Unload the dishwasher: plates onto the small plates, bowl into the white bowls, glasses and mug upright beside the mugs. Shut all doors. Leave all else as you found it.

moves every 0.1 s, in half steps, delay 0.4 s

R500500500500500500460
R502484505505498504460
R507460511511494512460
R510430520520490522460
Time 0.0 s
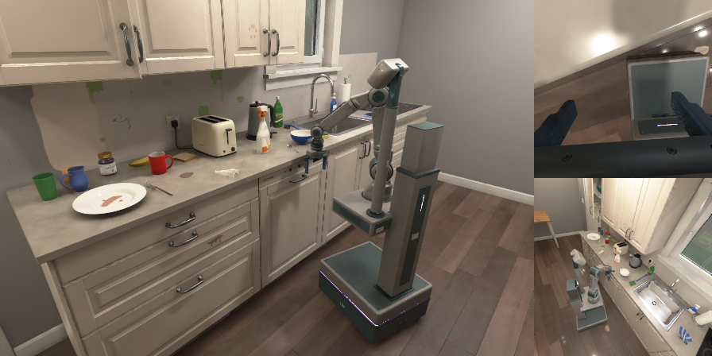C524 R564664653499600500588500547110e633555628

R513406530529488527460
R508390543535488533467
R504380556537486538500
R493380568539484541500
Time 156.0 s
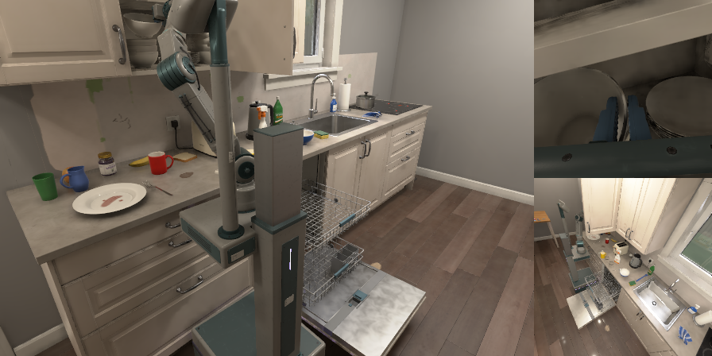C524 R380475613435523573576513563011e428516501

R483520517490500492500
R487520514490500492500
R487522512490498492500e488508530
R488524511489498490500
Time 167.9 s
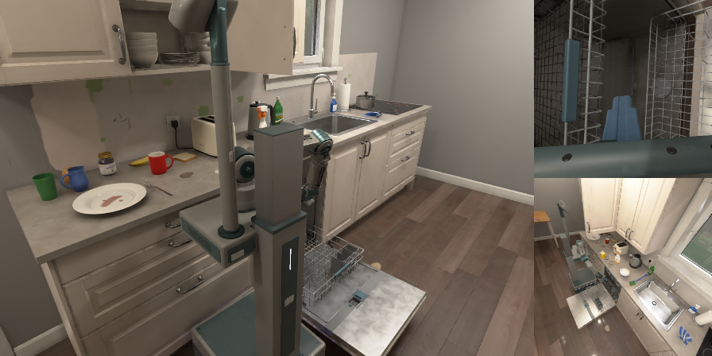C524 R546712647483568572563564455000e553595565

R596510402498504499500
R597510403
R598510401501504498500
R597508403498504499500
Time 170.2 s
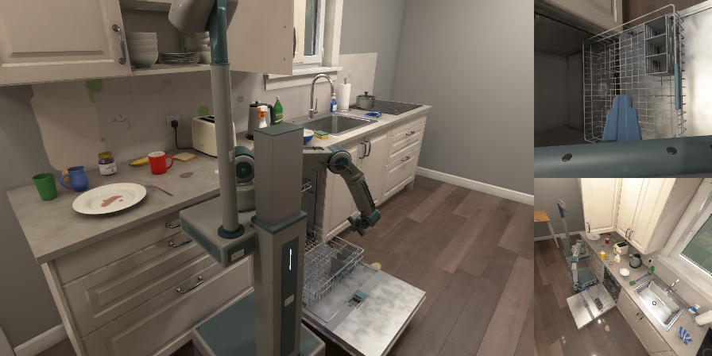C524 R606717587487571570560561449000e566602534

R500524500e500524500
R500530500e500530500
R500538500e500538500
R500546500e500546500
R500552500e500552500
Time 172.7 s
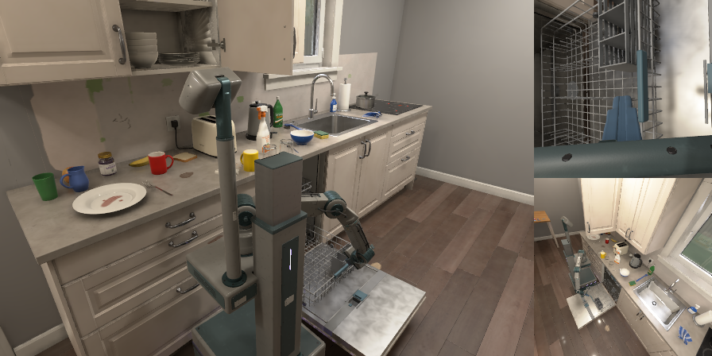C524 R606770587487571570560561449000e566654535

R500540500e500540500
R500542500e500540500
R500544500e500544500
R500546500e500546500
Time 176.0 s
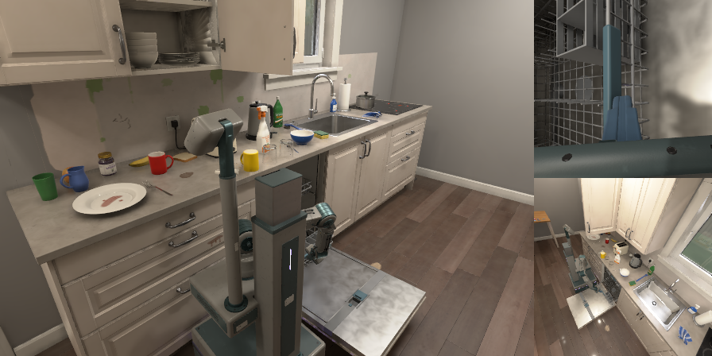C524 R558797636488569572560563450000e560678554

R419500580502500501500e447510575
R425500576e444506569
R438500563e451506557
R454500547502500501500e463506538
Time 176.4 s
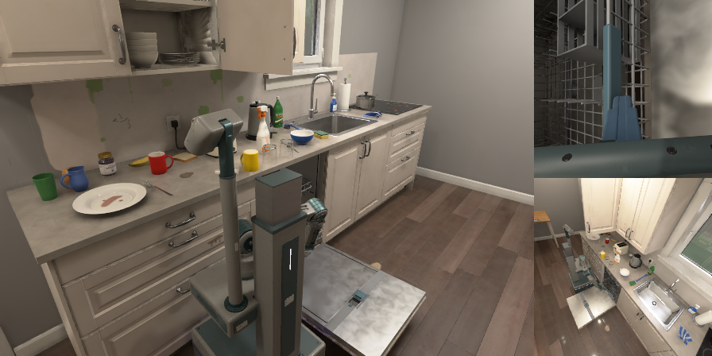C524 R543797650488568572560563451000e553679565

R469500534e479504524
R479500522
R489500513
hold
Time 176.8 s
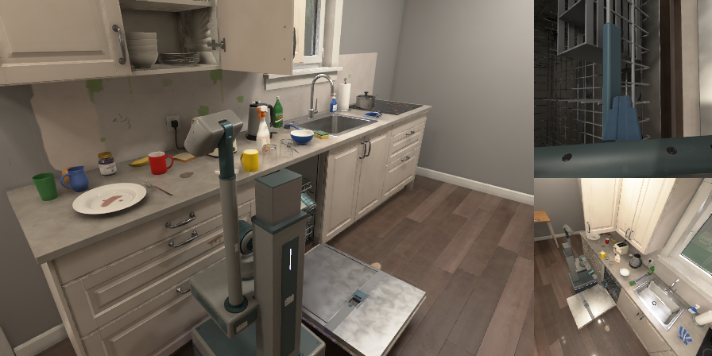C524 R528797665487567573559564451000e541680581

hold
hold
B498500500
R500500500 B493500500
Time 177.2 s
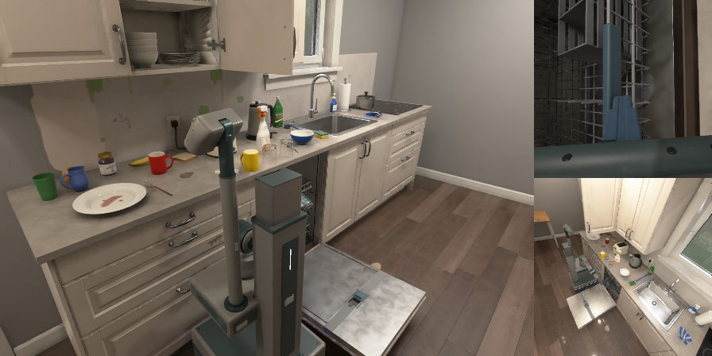C524 R525797668487567573559564451000e538680583

B485500500
B476500500
B468500500
B460500500
B454500500
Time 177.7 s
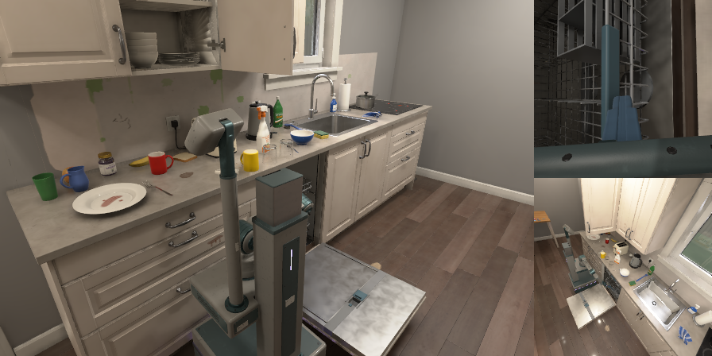C524 R527797666487567573559564451000e540680581

B447500500
B442500500
B437500500
B433500499
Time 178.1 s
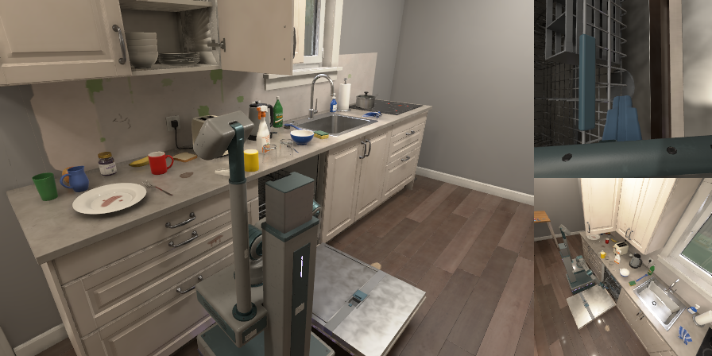C524 R537797654487567573559564451000e550680569

B429500499
B427500499
B425500500
B425500500
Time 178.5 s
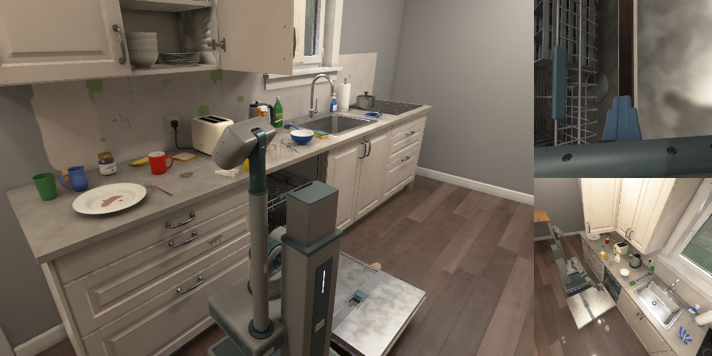C524 R554797635487567573559564451000e567680550

B425500500
B427500500
B429500500
B433500500
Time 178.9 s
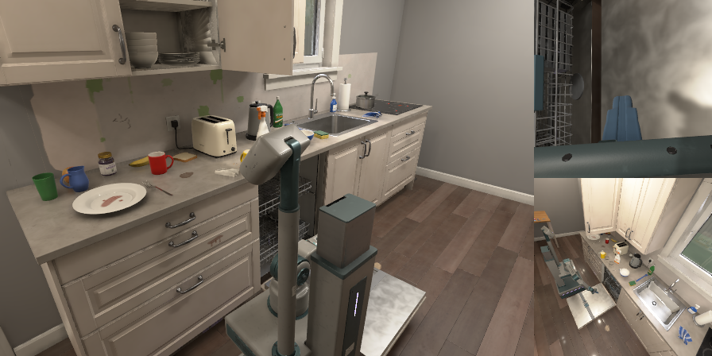C524 R575797612487567573559564451000e588680527

B437500499
B441500499
B447500500
B453500500
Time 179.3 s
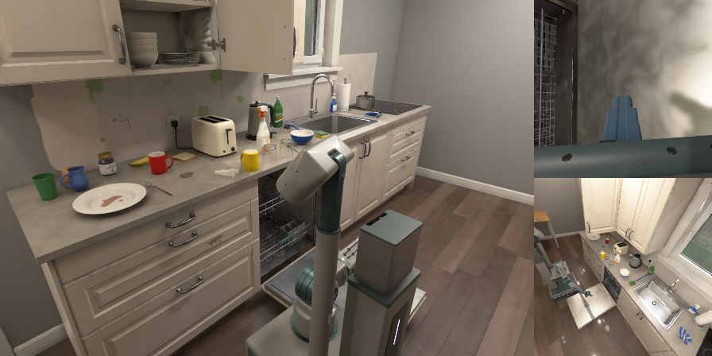C524 R595797590487567573559564451000e608680504

B460500500
B468500500
B476500500
B484500500
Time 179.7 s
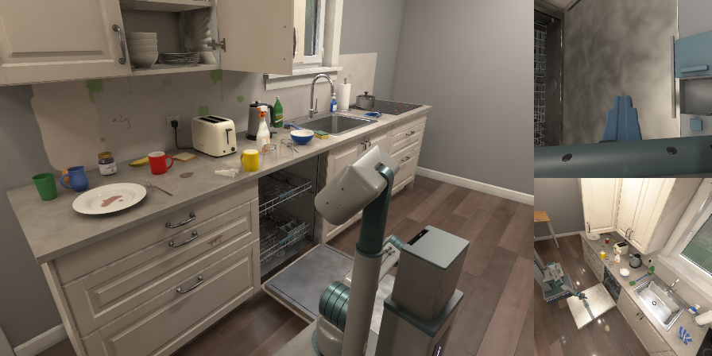C524 R608797575488567573559564451000e620680491

B492500500
hold
hold
R485498488496502511500
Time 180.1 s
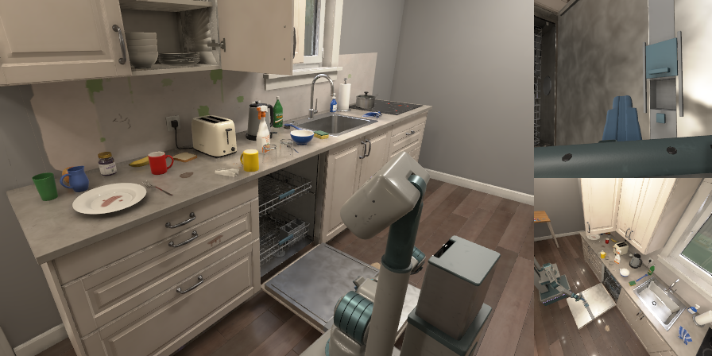C524 R616797565488567573559564451000e629680480

R467496478494502523500
R454494467490504535500
R445492464487504544500e568550414
R442492459479506548500e576582385
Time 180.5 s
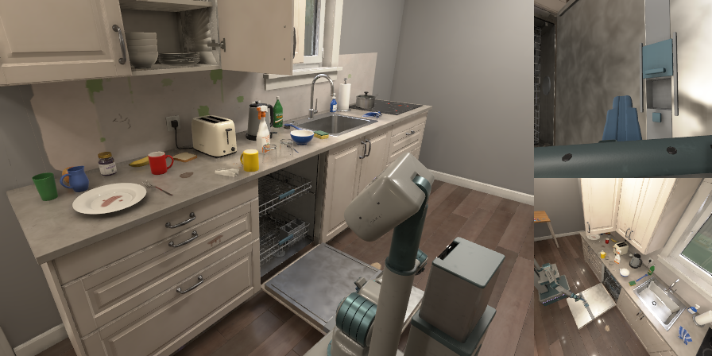C524 R616797564486567573557565450000e631681478

R447492458470508543500e560590389
R450494455459504528500e521532457
R449500451449500512500e489466526
R447508446447492494500e460418577
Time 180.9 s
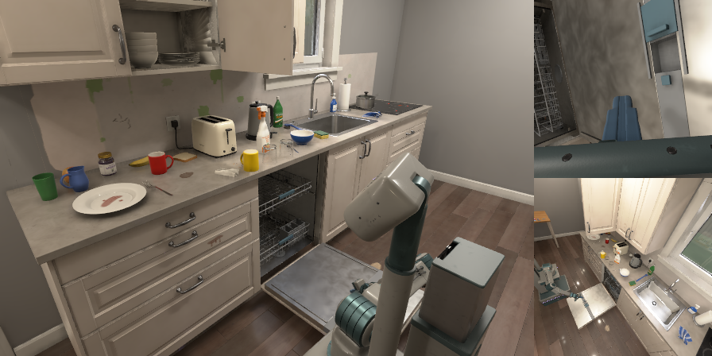C524 R606796556469568566535573441000e643689463

R450516442450488478500
R453518446457482464500
R460520452467480455500
R463520460475478449500
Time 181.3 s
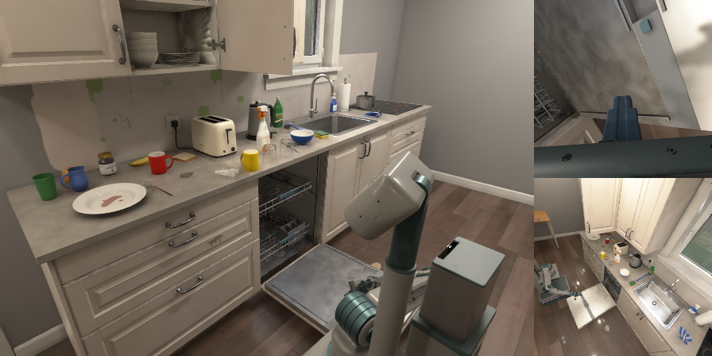C524 R596796546462583542527553420000e643686464

R468518465482478449500e313438606
R466520471487476447500e303466584
R464524470491476446500e295490564
R459528473498474444500e289514545
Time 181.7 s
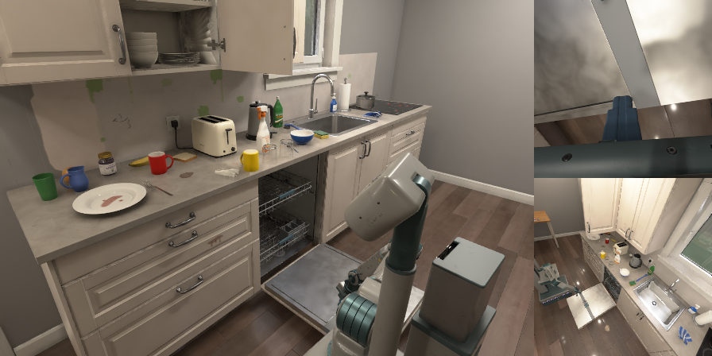C524 R586800536484598516549521415000e615666489

R461536474505472444500e297540524
R459546477512472447500e318566506
R458554481522472450500
R457570483532478456500
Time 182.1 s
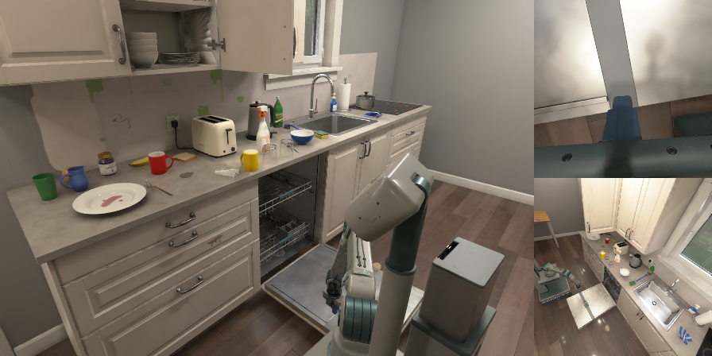C524 R578806529519598510565494424000e575663503

R454582486542482466500
R460588488547486480500
R465586492546488495500e456636457
R474574495537490502500
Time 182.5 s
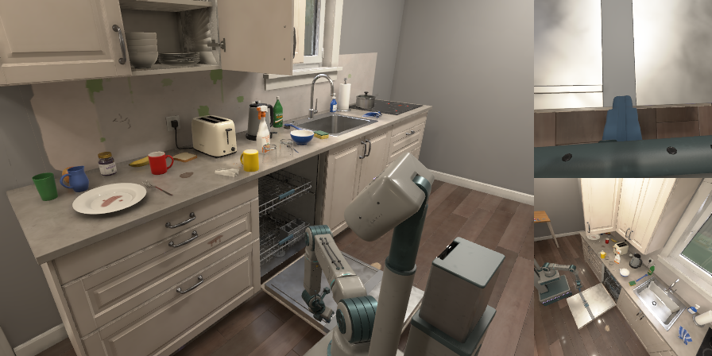C524 R570815525546585525573480434000e549674503

R480558495528492505500
R488534498516496503500
R496514499506498502500
hold
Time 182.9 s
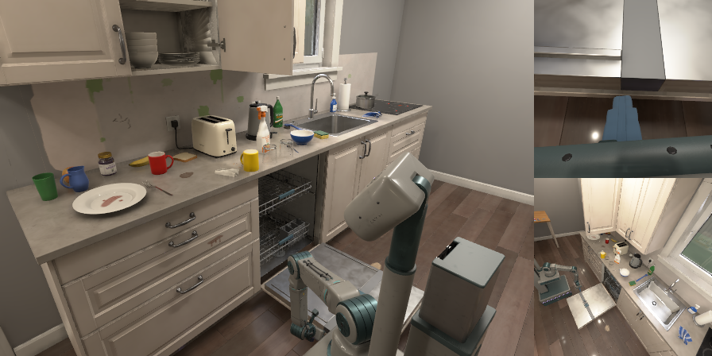C524 R562832523552567553576492436000e532701496

hold
hold
hold
R501500498
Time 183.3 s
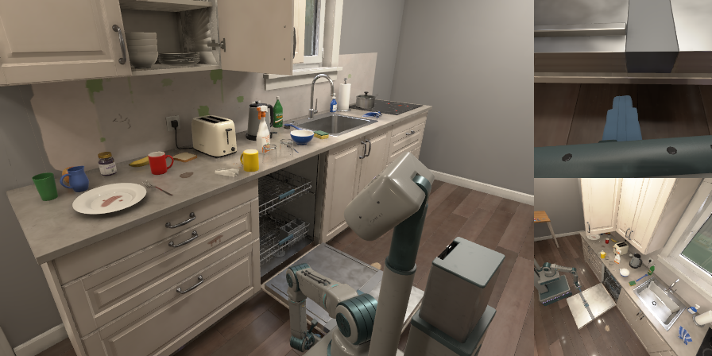C524 R560838523549563561578500437000e530713491

R503502499
hold
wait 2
R515514518
R530528536
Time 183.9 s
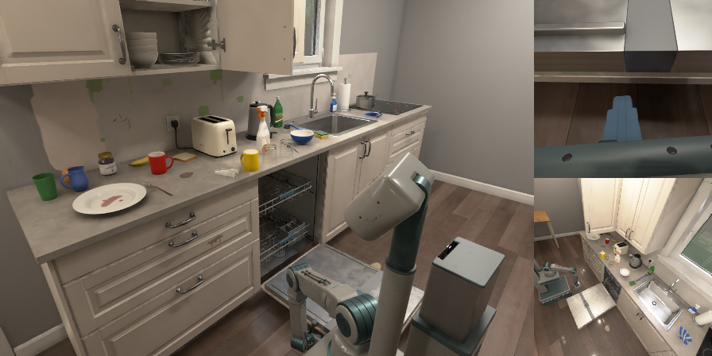C524 R561838523549563561578500438000e531713491

R539536545
R537536545
R536532542
R533524539
R536508542
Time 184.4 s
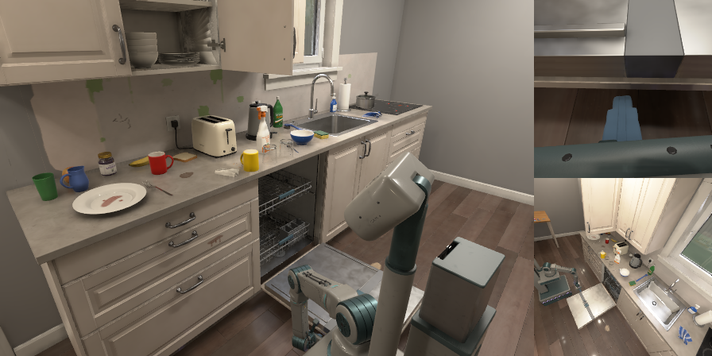C524 R565842527549563560578500437000e535718490

R535494540504498501500
R526460522506498500500
R530442517506496500500
R535416510508492501500
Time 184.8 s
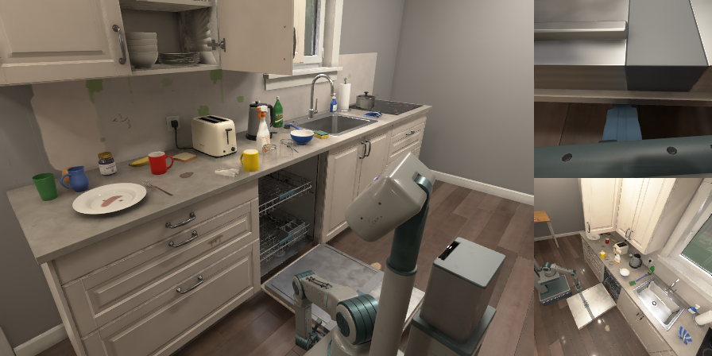C524 R567847531549563560578499437000e537722489

R535390504512490502500
R534368501514490503500e503390541
R527356501515492505500
R518352504515492505500
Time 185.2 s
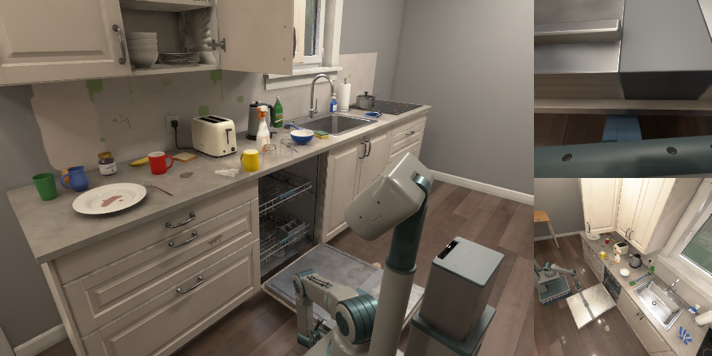C524 R570844533549562561578501437000e538719491

R507352509514490507500
R500352513514490507500
R494352517516490508500
R488352523516490508500
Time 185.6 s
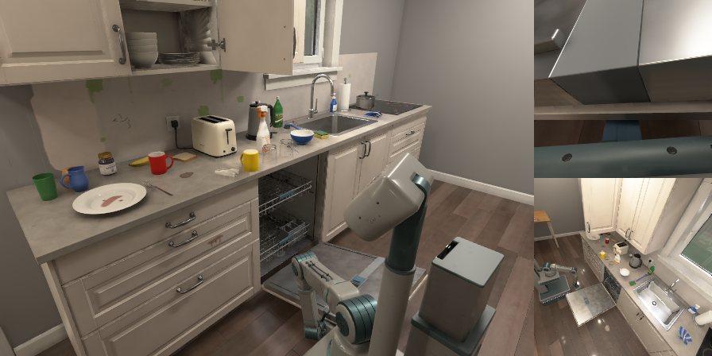C524 R574818532543556570582507443000e535695498

R480354527514490509500e508370490
R474354533513490506500
R468356538512490508500
R461360544514488509500
